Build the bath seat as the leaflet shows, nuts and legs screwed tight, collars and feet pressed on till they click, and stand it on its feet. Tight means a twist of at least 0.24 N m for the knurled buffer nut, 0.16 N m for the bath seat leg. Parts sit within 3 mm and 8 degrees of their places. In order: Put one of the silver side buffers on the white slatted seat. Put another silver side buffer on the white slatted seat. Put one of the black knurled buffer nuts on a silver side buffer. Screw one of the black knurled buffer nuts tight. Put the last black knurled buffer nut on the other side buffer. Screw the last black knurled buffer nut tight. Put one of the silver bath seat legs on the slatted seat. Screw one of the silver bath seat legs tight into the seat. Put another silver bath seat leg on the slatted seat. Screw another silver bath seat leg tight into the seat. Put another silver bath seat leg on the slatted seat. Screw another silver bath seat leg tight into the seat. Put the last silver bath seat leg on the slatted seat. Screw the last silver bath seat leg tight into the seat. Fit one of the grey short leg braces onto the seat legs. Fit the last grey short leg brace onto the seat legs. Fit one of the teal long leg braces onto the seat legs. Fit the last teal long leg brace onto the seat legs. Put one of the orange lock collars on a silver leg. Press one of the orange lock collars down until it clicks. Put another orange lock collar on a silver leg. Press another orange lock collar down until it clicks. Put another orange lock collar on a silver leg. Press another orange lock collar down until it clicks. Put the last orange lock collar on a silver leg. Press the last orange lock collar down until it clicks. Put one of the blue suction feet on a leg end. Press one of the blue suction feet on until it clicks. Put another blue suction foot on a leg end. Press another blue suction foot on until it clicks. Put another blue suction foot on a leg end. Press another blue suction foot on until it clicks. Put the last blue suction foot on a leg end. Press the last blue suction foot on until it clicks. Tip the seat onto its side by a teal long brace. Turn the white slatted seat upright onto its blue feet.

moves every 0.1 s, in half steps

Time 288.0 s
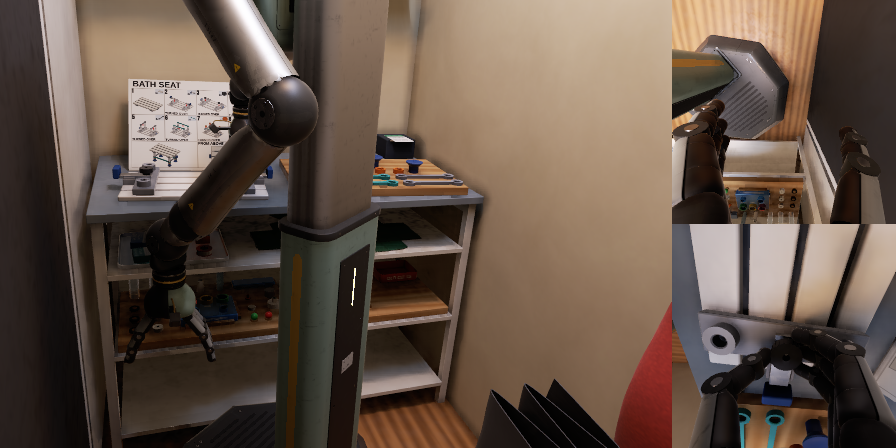C521 R436609646499600500456499590029t500478644i523517645m500525647r477517645e503511661 L428658481499600498404498471126t500576645i523426647m500426647r477426647e481534450

R502500498
R502498498
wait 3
Rt500506499i500499500m500487497r500499500
Rt500503500m500494499
Rt500500499i500501500m500500501r500501500
Rt500499500m500501500
Ri500502500r500502500
Rt500499500i500502500m500501499r500502500
Rt500498500i500503500r500503500
Rt500494500i500507501m500505500r500507501
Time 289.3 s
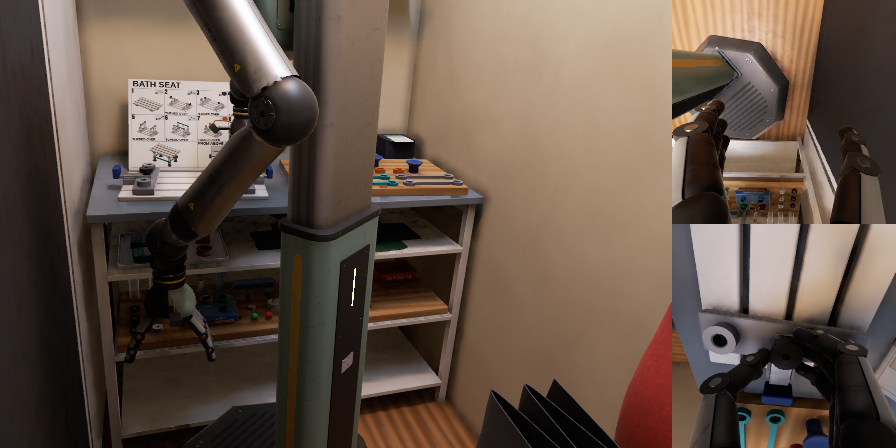C521 R436609646499600500456500590034t500476644i523520645m500528647r477520645e503511661 L428658481499600498404498471126t500576645i523426647m500426647r477426647e481534450

Rt500492500i500510501m500506500r500510501
Ri500509501r500509501
Rm500502500
Ri500504500m500499500
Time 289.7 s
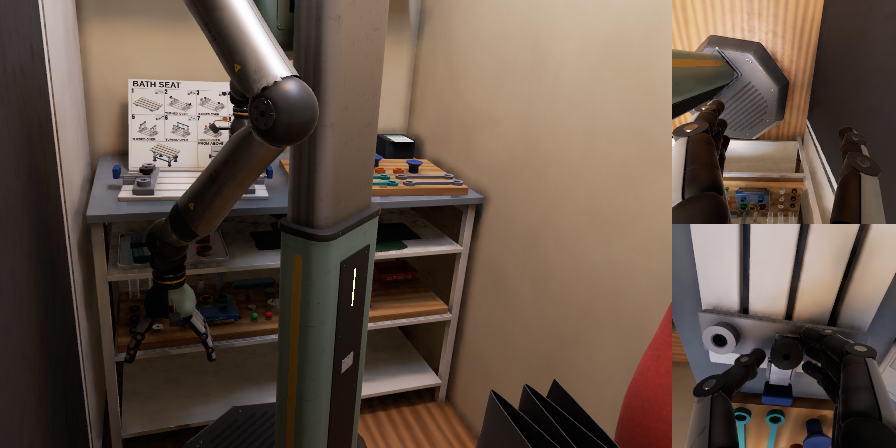C521 R436609646499600500456500590046t500469645i523529646m500533647r477529646e503511661 L428658481499600498404498471126t500576645i523426647m500426647r477426647e481534450

Rm500498500r500502500
R502500498500470498500
R504504499500422498500
R506504501500394498500
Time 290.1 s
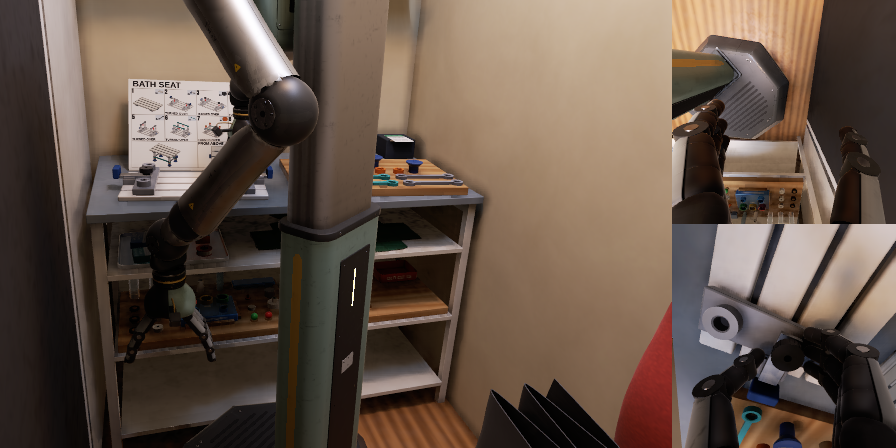C521 R437610647500600500426500567045t500468645i523530646m500531647r477530646e503511661 L428658481499600498404498471126t500576645i523426647m500426647r477426647e481534450

R504500501500388498500
R502498500498386498500
R500498500498386500500
R500498502498386500500
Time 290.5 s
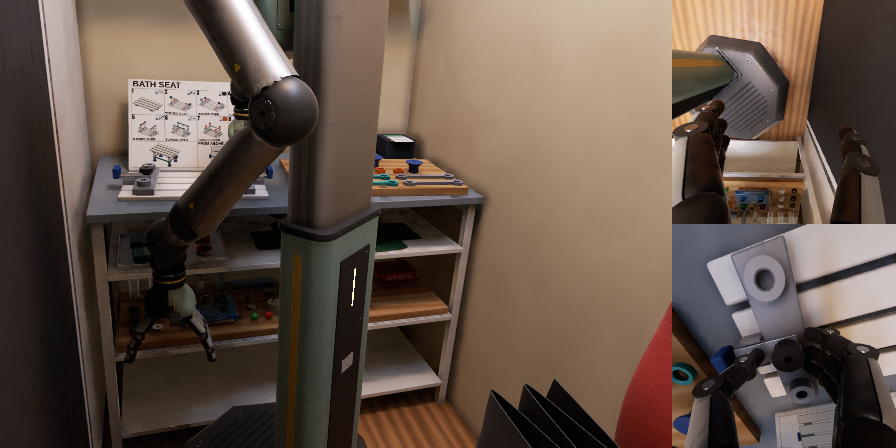C521 R437610647500600500401500486045t500468645i523531646m500531647r477530646e502509662 L428658481499600498404498471126t500576645i523426647m500426647r477426647e481534450

R500498500500386500500e491482509
R498496500500388500500
R498498500500384498500
R500498500500384498500
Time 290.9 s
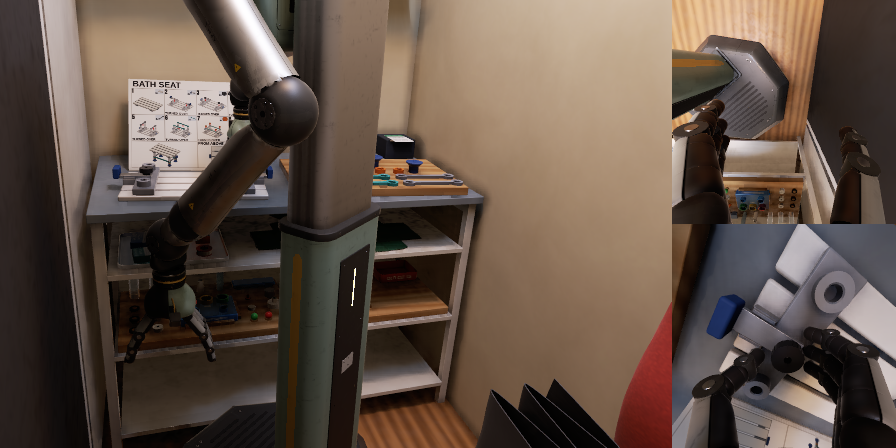C521 R436610648500600500446500416045t500468645i523531646m500531647r477530646e500506664 L428658481499600498404498471126t500576645i523426647m500426647r477426647e481534450

R500498498498386500500
R498498498498384500500
R497498496500386500500
R497498496500386500500
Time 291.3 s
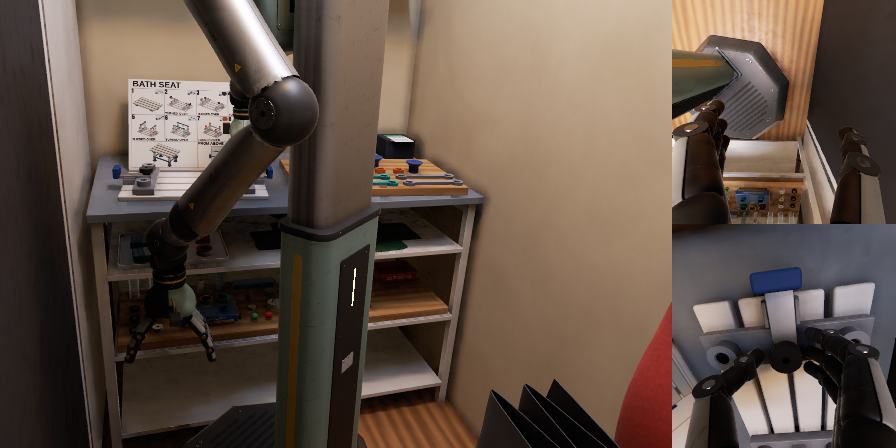C521 R436610648500600500529500404045t500468645i523531646m500531647r477530646e499504664 L428658481499600498404498471126t500576645i523426647m500426647r477426647e481534450

R500498498500386498500
R499498496500384498500
R499498496500384500500e491486505
R499498496500384500500
